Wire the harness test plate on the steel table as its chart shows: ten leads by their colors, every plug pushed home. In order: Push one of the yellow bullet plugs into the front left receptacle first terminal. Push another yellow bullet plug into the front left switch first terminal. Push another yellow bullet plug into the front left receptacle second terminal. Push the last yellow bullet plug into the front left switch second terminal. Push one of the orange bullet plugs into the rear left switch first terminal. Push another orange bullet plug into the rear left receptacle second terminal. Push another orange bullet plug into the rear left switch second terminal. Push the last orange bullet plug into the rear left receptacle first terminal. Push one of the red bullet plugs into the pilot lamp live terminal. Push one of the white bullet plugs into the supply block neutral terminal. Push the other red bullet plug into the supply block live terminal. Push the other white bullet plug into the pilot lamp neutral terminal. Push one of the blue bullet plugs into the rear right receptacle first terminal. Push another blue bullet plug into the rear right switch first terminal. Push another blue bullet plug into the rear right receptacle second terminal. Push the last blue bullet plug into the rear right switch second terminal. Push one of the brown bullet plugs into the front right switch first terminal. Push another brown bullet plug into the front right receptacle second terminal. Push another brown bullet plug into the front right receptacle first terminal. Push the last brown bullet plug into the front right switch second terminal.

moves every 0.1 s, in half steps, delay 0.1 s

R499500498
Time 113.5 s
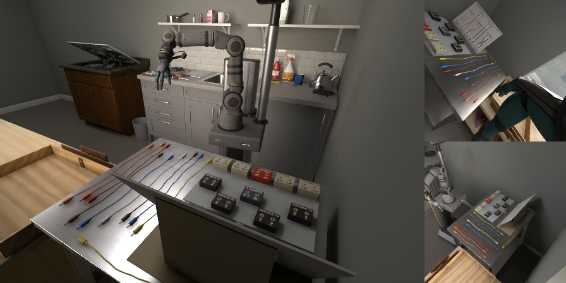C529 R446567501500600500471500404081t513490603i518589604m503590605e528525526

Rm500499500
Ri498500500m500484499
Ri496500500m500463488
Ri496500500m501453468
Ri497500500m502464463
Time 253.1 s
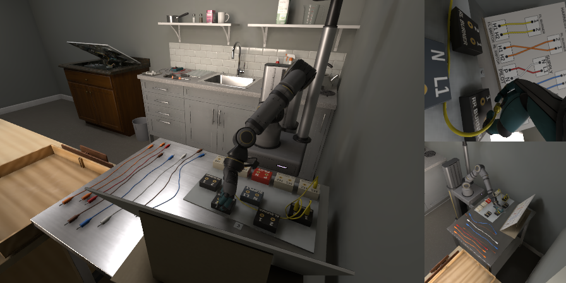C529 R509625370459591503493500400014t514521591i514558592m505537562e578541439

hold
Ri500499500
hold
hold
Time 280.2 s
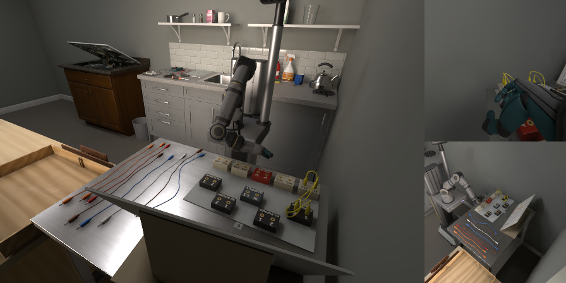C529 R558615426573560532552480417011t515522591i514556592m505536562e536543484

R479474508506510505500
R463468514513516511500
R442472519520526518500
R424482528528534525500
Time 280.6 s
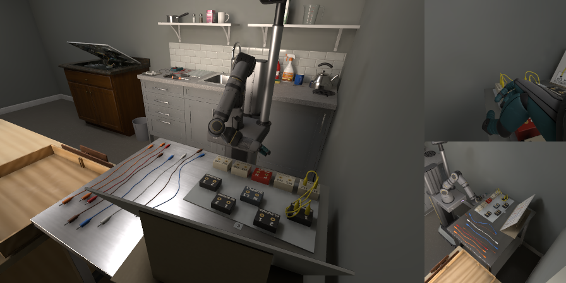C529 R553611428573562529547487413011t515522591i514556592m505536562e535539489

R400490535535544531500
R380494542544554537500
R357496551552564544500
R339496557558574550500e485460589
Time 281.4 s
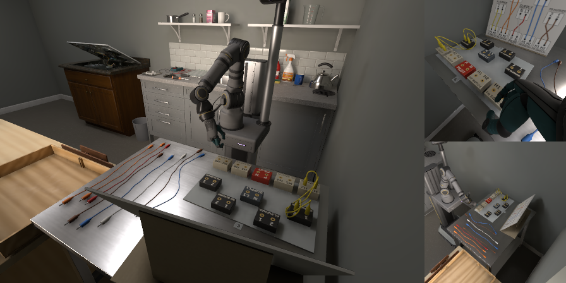C529 R503610445554581524462548421011t515522591i514556592m505536562e531528511

R305496561570588563500
R305496561571588565500
R305496561571588565500e530586350
R310498561570588563500e504612337
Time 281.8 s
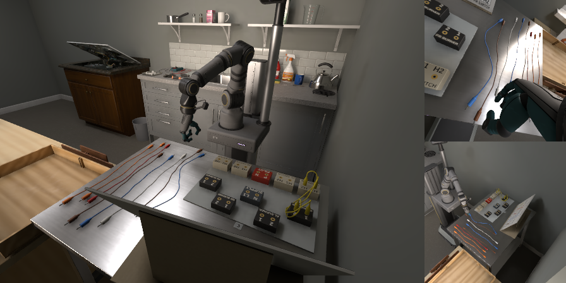C529 R476610454540586532422550463011t515522591i514556592m505536562e535534497

R320500558568582560500
R334504553563576556500
R353506549555566549500
R373510542548558542500
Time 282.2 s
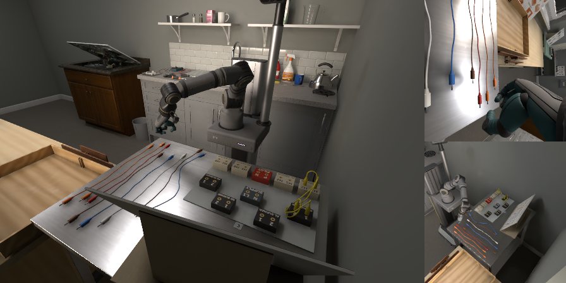C529 R445610464530583547405522521011t515522591i514556592m505536562e528554475

R397520535539546534500
R417534528531538527500
R441550520523526518500
R459560515515518514500
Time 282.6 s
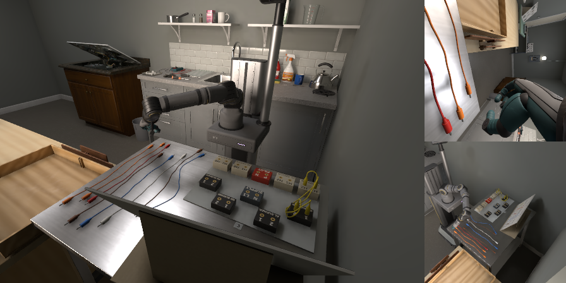C529 R432615468529578555410503543011t515522591i514556592m505536562e514569469

R477556509
R488544504
R496526501
R500512500500500500500
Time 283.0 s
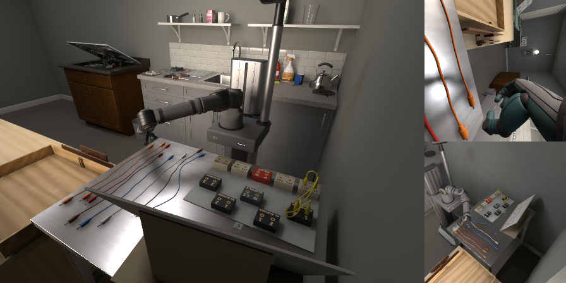C529 R430621469529578556411500546011t515522591i514556592m505536562e510575468

hold
R500500500
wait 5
R499512498
R499524496
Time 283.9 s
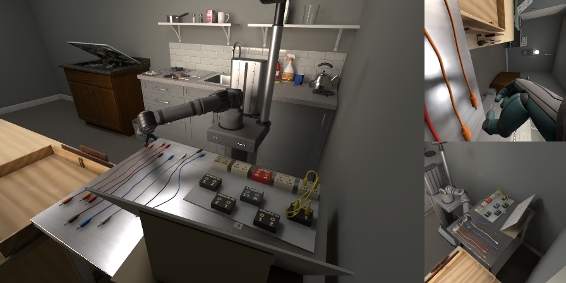C529 R430622469529578556411500546011t515522591i514556592m505536562e510575468

R499542491
R499552491
R498550494
R499540498t500503500i500497500
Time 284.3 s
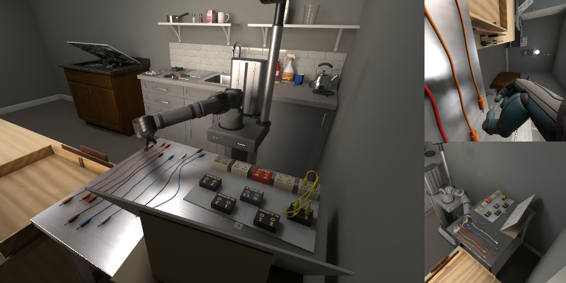C529 R430628467529578556411500546011t515522591i514556592m505536562e509579468

R500526500t500505500i501495500
R500516500e503514498
R500510500i501495500
Ri500495500
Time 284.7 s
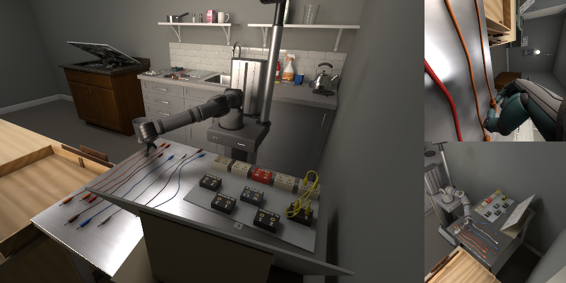C529 R430633467529578556411500546005t514527591i515552592m505536562e509581467

Rt500501500i500495500
Rt500502500i500495500
Rt501501499i501498499
Rt501507496i501493496m500500498
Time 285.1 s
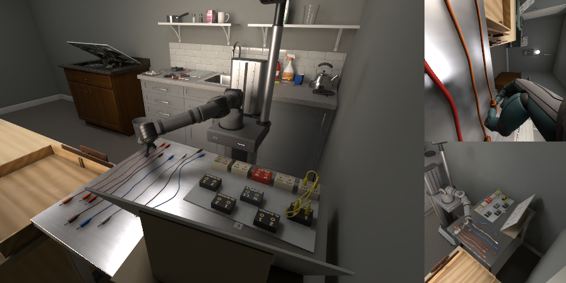C529 R430633467529578556411500546003t514527591i515549592m505536562e509581467

Rt502512493i503488492m500500497
Rt502513493i503488492
Rt502514493i503486492m500500497
hold
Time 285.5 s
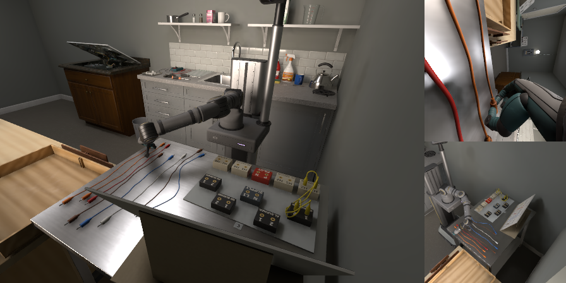C529 R430633467529578556411500546002t515528590i515549591m505536559e509581467

Rm500500497
hold
hold
R500488500m500500498
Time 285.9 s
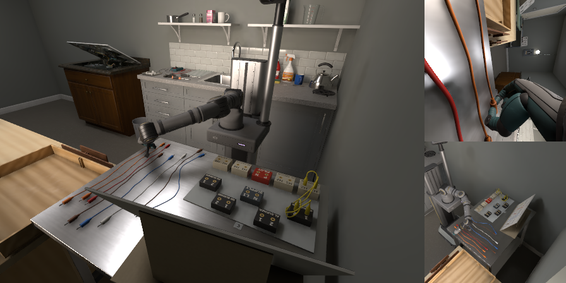C529 R430633467529578556411500546002t515528590i515548591m505536556e509581467

R500468500
R500426500
R500384500t501510495i502490494m500501498
R498334501497498500500t500506497i501494497
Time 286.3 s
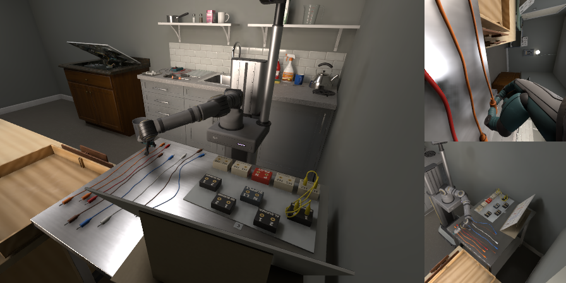C529 R430624467529578556411500546002t515528590i515548591m506537554e510577468

R498294501494498502500t500507496i501493496
R498268504481496504500t501508496i502491495
R500262503466494507500t501510495i502490494e488398555
R493284493442488512500t501512494i502489493
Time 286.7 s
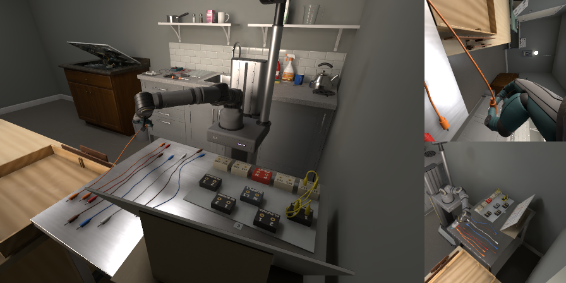C529 R430590467526583550410502544002t515528590i516548591m506538553e508562474

R485318479421484517500t501513493i502488492
R468366452400480522500t502514492i502486491
R452406426385478526500
R436442394376476530500t503515493i501485491
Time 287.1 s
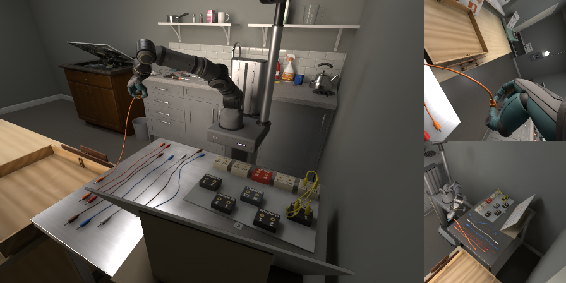C529 R427567461515598514406510533002t514529590i517548592m506538553e508547485

R424462370372474531500
R422468364373474530500e500470537
R425468372377476527500e486482532
R435466396392480524500
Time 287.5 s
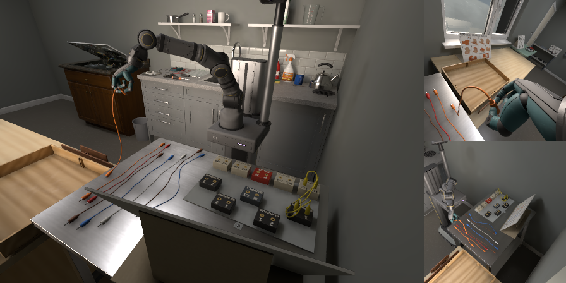C529 R414559437504582443401510508001t514529590i516547592m506538553e508541492

R448464421409486521500
R466452453433490516500
R481440474454492511500
R501416487474490504500
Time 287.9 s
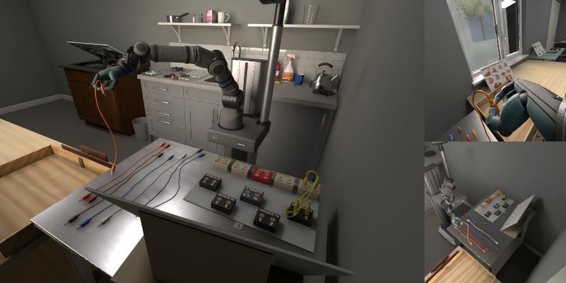C529 R407552426503554416400502498001t514529590i516547592m506538553e504540496

R520394490487486502500t503512494i502487492
R549384487496482501500t503511495i502488493
R578386481498478501500t503512494i502487492
R615404474500474500500t503513493i502486490
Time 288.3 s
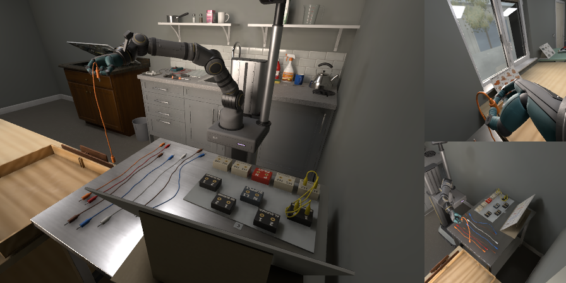C529 R413533424510547412401500489001t514529590i516547592m506538553e503540498

R649428467500470500500t504514493
R684456458500466500500t503512494i502487491
R714478452500462500500t503511495i502489493
R733492448500462500500t503512494i502487492
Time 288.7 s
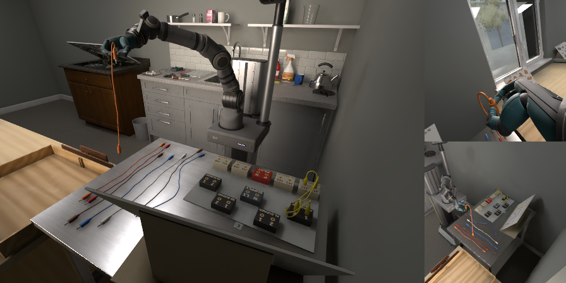C529 R440524418524547415404500472001t515529590i515547592m506538553e516531505

R744500445502464499500t502514493i503486491
R744502445502468499500i503486490
R739506446502472499500
R720518450500476500500
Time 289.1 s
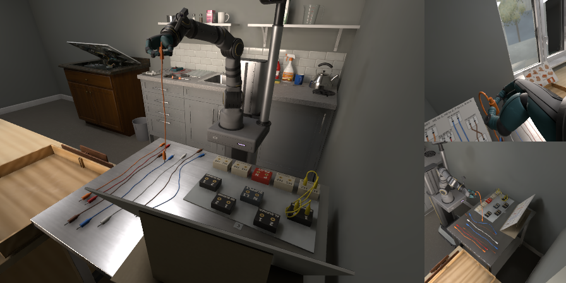C529 R475524410538546420410500457001t515529590i516547592m506538553e525526523

R696536457500480500500
R662566465500486500500t502513493i502487491
R629590474500490500500t501509496i501491494
R592608481t501506498i501493496
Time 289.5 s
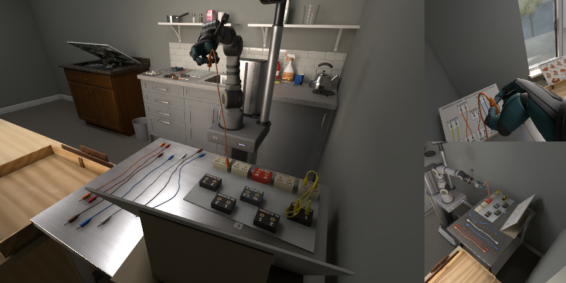C529 R509533403546546424415500448001t515529590i515547592m506538553e526525529

R565610488
R554594493502494499500
R559572500502492499500t501508496i501491495
R586548502502486499500t501510495i501490494
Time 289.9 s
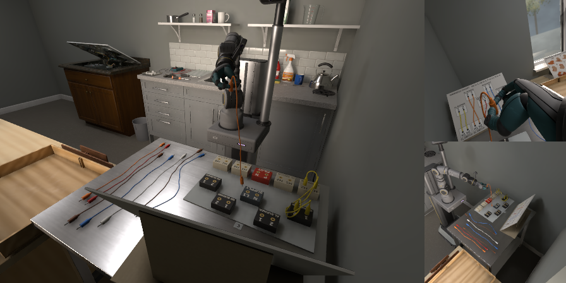C529 R518547402548546425416500446002t515528591i516547592m506538553e527525530

R615536506500482500500t501507497i502493496
R640542505500474500500i501493496
R648556504500470500500
R630566500500468500500
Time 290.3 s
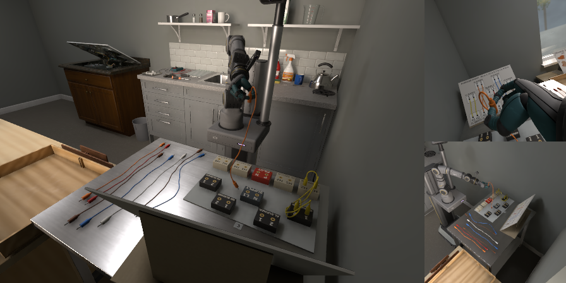C529 R540555403557547432423500436002t515528591i515547592m506538553e530525530

R610568495502470499500
R590568492502470499500t501508496i502492495
R582572488500472500500t501507497i502493496
R583580482500470500500i501493496
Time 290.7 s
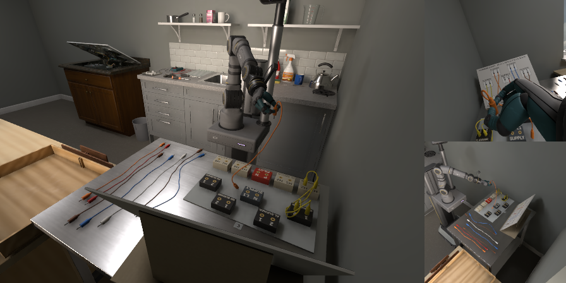C529 R556566402567547442434500425002t516528591i517547592m506538553e530525525

R582592478500470500500e534510431
R580618477502470499500e554518417
R574644479502472499500t501509496i502492495
R556662485500476500500t500507497i501493496
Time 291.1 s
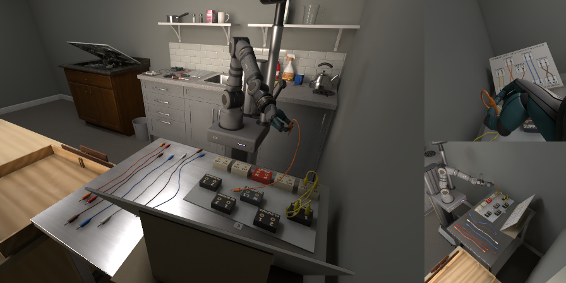C529 R570584399575547454447501415002t516528591i515547592m506538553e537528512

R532662489500482500500t500508497
R511644495t500509496i502491495
R502620499t500508496i502492495
R497586500
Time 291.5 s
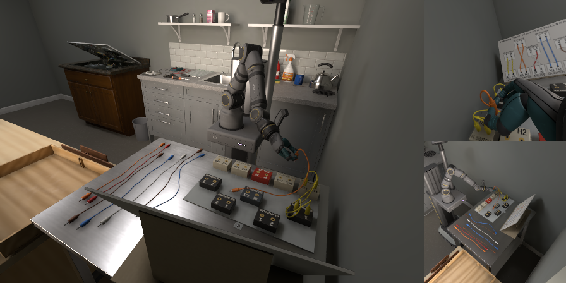C529 R574608398579547460454501411002t515528591i518547592m506538553e546535498

R497558502t501507497i499493496e527528469
R496530501
hold
hold
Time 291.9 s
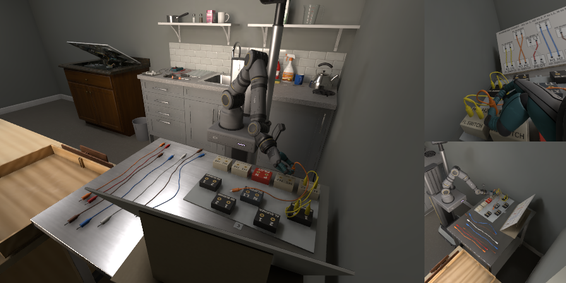C529 R574615398579547460454501411002t515528591i516547592m506538553e550539494

hold
hold
hold
hold
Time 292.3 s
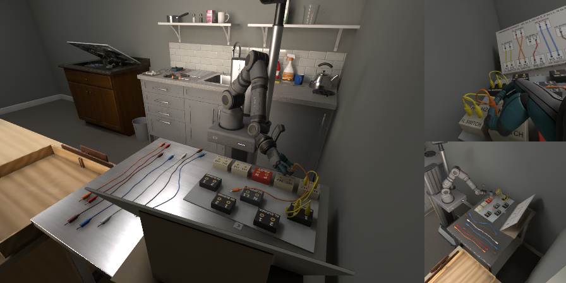C529 R574615398579547460454501411002t516528591i516547592m506538553e550539494

R495508496498500501500
R493516493500500503500
R491520491
R494516495
R496512498
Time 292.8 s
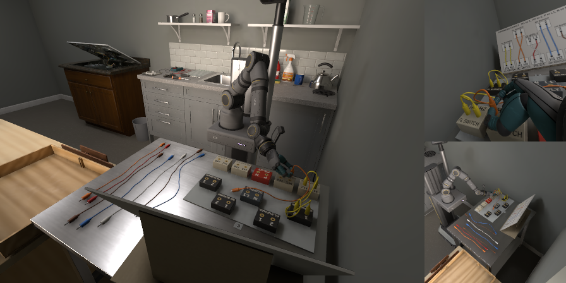C529 R573618397578548460454500411002t516528591i516547592m506538553e550540492

R498510501
hold
hold
Rt500509496i501491495
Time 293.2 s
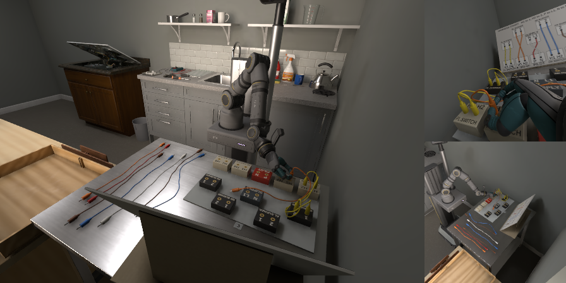C529 R573619397578548460454500411002t516528591i516547592m506538553e551541491

Rt501510495i502490494
Rt501512494i503489493
Rt501513493i503487491
Rt501515492i503486490
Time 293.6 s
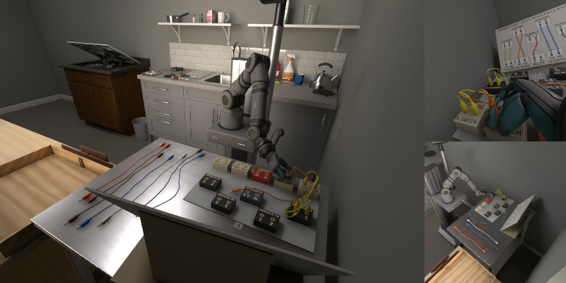C529 R573619397578548460454500411002t515528591i515547592m506538553e551541491

hold
hold
Ri503485490
hold
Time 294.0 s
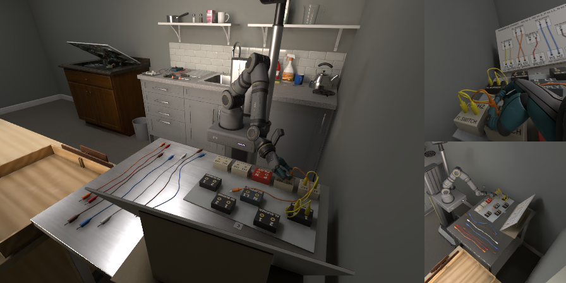C529 R573619397578548460454500411002t515528591i516547592m506538553e551541491

hold
hold
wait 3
R497504502t502517490i504484488
R497506502t502519489i504482487
